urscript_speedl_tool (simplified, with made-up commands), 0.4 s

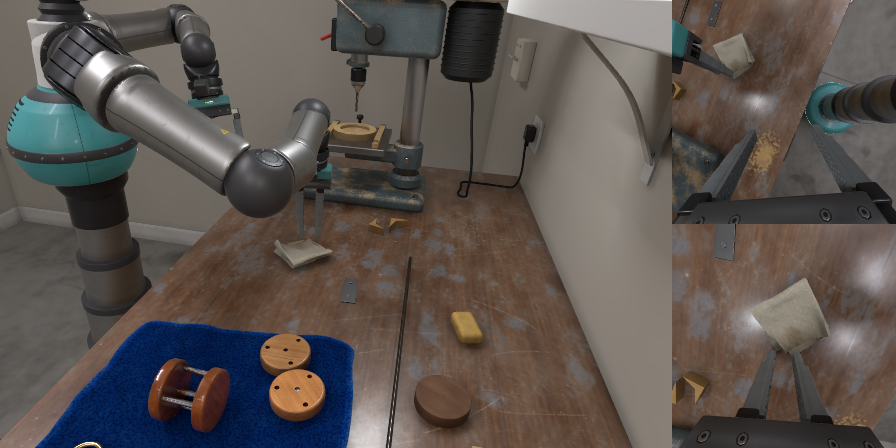R -37 434 809, 0 100 0, -100 0 5, 24. L -228 337 909, 19 95 -24, -95 12 -28, 80. Camera 466, 2 46 89, 100 -4 0

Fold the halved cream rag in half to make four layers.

right: speedl(in_tool([-0.003, 0.006, 0.055, -0.03, -0.01, 0.00]), a=5)
right: rq_move(178)
left: speedl(in_tool([0.000, 0.000, 0.000, 0.00, 0.00, 0.00]), a=5)
left: rq_move(0)
